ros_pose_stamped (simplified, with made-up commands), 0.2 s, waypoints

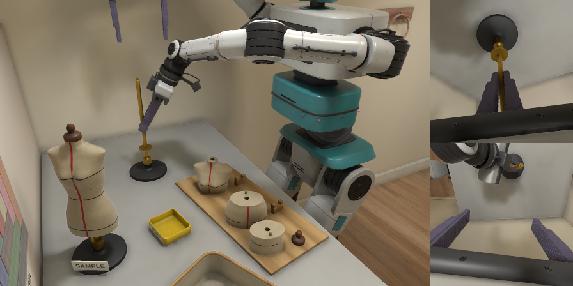R 527 -235 420, -3 -10 -99, 98 -18 -1, 128. L 575 -135 166, 47 -15 -87, 31 95 0, 11. Base. Camera 748 808 604, -36 -81 -47, -91 41 -1
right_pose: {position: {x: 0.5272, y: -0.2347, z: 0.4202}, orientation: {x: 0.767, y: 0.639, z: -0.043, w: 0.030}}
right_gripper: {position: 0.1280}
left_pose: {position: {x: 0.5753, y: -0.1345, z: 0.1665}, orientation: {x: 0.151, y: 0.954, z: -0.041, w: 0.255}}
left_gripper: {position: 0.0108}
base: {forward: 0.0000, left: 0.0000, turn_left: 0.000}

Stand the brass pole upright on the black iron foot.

right_pose: {position: {x: 0.5274, y: -0.2347, z: 0.4201}, orientation: {x: 0.767, y: 0.639, z: -0.043, w: 0.030}}
left_pose: {position: {x: 0.5761, y: -0.1337, z: 0.1655}, orientation: {x: 0.151, y: 0.954, z: -0.041, w: 0.255}}
left_gripper: {position: 0.0398}
base: {forward: -0.0001, left: 0.0000, turn_left: 0.000}
